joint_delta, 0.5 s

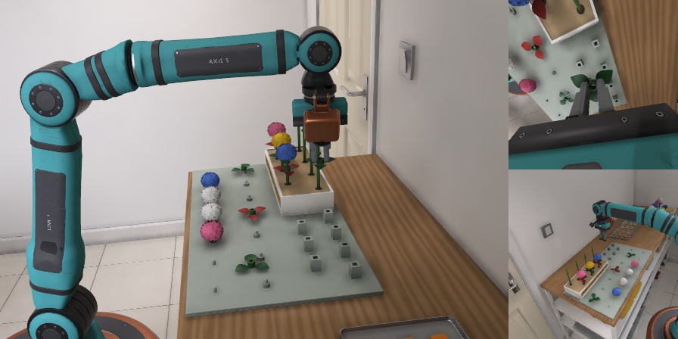R joints 5 7 82 -1 91 91, 722 -60 199, 0 -1 -100, 99 -10 0, 14. Camera 572 -1054 595, 1 92 -39, 100 -3 -7

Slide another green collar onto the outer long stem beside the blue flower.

R404517447507537506496
